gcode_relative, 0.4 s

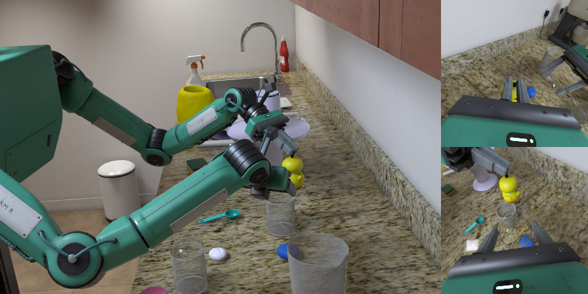R 724 46 175, 18 75 -64, 97 -24 0, 74. L 753 182 225, 68 -53 -50, -61 -79 0, 10. Base. Camera 853 -1050 687, -21 92 -34, 98 20 -8

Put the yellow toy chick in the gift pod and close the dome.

T1 G91 G1 X0.0 Y0.0 Z0.0 A0.0 B0.0 C0.0 S64.3
T2 G91 G1 X-34.3 Y-12.1 Z-1.8 A0.2 B-0.1 C-2.9 S0.5
